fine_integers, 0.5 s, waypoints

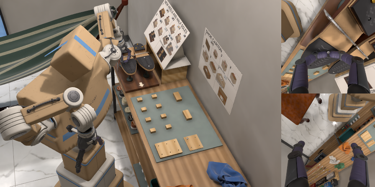R 279 -240 500, 0 0 -100, 0 100 0, 126, tips 0 -74 146, 0 74 147. L -119 665 150, 31 10 -95, -6 99 9, 4, tips 0 11 129, 0 -9 130. Base. Camera 818 -795 1619, -35 61 -72, 86 51 1
27857,-23990,49995,1,-31400,15,12610,0,-7443,14610,0,7371,14671,-11888,66511,14981,-715,28226,1392,418,0,1136,12930,0,-942,12988,0,0,0

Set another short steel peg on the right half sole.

27815,-23777,50049,1,-31399,28,12610,0,-7436,14613,0,7360,14675,-11967,66644,15176,-715,28215,1347,1282,0,1633,12947,0,-1354,13015,4,-7,0
